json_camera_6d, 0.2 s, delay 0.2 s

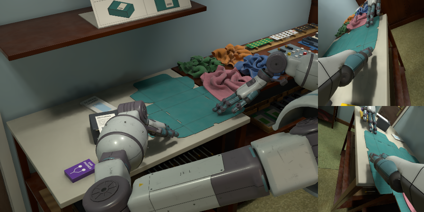R 374 32 1728, 5 84 53, -99 9 -5, 36, tips 72 128 92, 38 179 116, 4 191 124. L -15 171 1515, -1 86 50, -46 44 -77, 35, tips 72 -128 92, 37 -175 123, 6 -192 123. Base. Camera 1732, -2 -85 -52
{"right": {"position": [0.374, 0.032, 1.728], "rotation": [0.090, 0.528, -0.845, -0.995, 0.089, -0.050], "gripper": 0.036, "thumb": [0.072, 0.128, 0.092], "index": [0.038, 0.179, 0.116], "middle": [0.004, 0.191, 0.124]}, "left": {"position": [-0.015, 0.171, 1.515], "rotation": [0.887, 0.237, -0.396, -0.462, 0.443, -0.768], "gripper": 0.035, "thumb": [0.072, -0.128, 0.092], "index": [0.037, -0.175, 0.123], "middle": [0.006, -0.192, 0.123]}, "base": [0.000, 0.000, 0.000]}

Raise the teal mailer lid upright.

{"right": {"position": [0.382, 0.065, 1.677], "rotation": [0.107, 0.514, -0.851, -0.992, 0.117, -0.054], "gripper": 0.033, "thumb": [0.072, 0.128, 0.092], "index": [0.038, 0.177, 0.119], "middle": [0.009, 0.185, 0.131]}, "left": {"position": [-0.007, 0.208, 1.462], "rotation": [0.891, 0.226, -0.394, -0.454, 0.424, -0.783], "gripper": 0.034, "thumb": [0.072, -0.127, 0.092], "index": [0.038, -0.180, 0.117], "middle": [0.007, -0.186, 0.130]}, "base": [0.000, 0.000, 0.000]}
